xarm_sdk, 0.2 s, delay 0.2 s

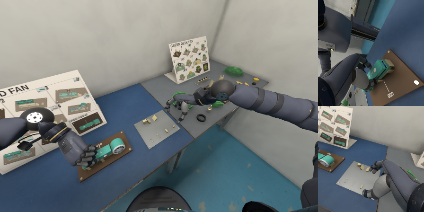R 441 -81 122, -23 40 -89, 84 54 2, 62, tips 15 8 124, 24 85 125, 6 85 125, -10 40 66, -21 39 59. L 299 248 57, 24 -40 -88, 87 50 1, 16, tips 17 -26 124, 17 -68 125, 7 -45 63, -10 -43 56, -22 -42 51. Base. Camera 130 -3 503, 70 -3 -72, -4 -100 0
right.set_servo_cartesian([440.9, -80.7, 122.0, 178.8, -27.4, 123.2])
right.set_gripper_position(553)
right.move_thumb(15.1, 8.0, 124.4)
right.move_index(23.8, 85.3, 125.3)
right.move_middle(6.1, 85.4, 125.2)
right.move_ring(-10.0, 40.3, 65.5)
right.move_little(-21.0, 38.8, 59.5)
left.set_servo_cartesian([298.5, 247.7, 57.4, 179.1, 27.8, 119.7])
left.set_gripper_position(141)
left.move_thumb(17.1, -25.6, 123.9)
left.move_index(16.8, -68.1, 125.2)
left.move_middle(6.7, -45.0, 62.8)
left.move_ring(-9.8, -42.9, 56.1)
left.move_little(-21.7, -42.0, 50.6)
base.move(0.0, 0.0, 0.0)

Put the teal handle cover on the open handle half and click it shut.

right.set_servo_cartesian([441.5, -80.7, 121.8, 178.9, -27.4, 123.2])
right.set_gripper_position(548)
right.move_thumb(15.3, 8.0, 124.4)
right.move_index(23.8, 85.5, 125.3)
right.move_middle(6.1, 85.6, 125.2)
right.move_ring(-10.1, 41.1, 64.8)
right.move_little(-20.6, 38.8, 59.5)
left.set_servo_cartesian([299.5, 248.9, 60.1, 178.8, 27.9, 120.0])
left.set_gripper_position(7)
left.move_thumb(19.7, -53.1, 114.2)
left.move_index(19.3, -41.7, 116.0)
left.move_middle(6.7, -45.0, 62.7)
left.move_ring(-9.9, -43.1, 56.0)
left.move_little(-21.2, -41.6, 50.8)
